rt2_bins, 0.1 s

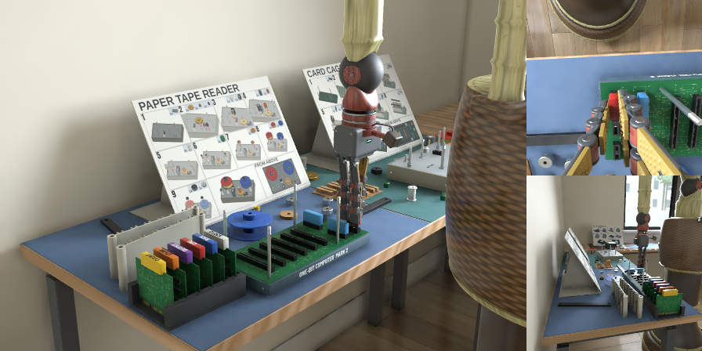R 324 216 70, 1 0 -100, -41 91 0, 11. Base. Camera -691 822 538, 88 -36 -32, -38 -93 -1

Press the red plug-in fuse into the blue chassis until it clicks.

0 128 128 126 128 128 128 255 128 128 128
